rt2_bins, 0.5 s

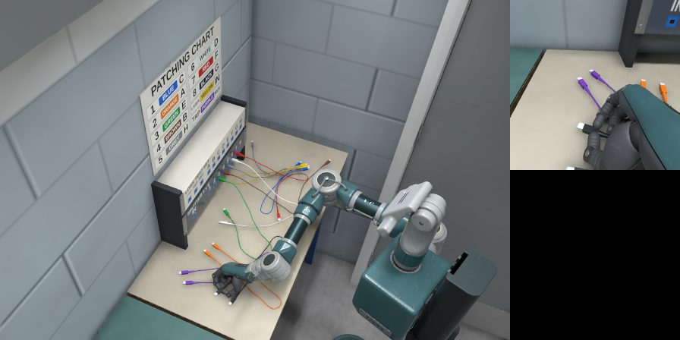R 462 290 -2, 7 55 -83, 100 0 9, 0, tips 18 36 106, 18 57 108, 6 44 65, -10 41 59, -21 41 53. Base. Camera -102 791 1345, 46 -52 -72, -72 -69 4

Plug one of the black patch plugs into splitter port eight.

0 138 111 172 128 128 116 255 128 129 127 128 128 128 128 128 126 127 129 126 128 128 127 128 128 128
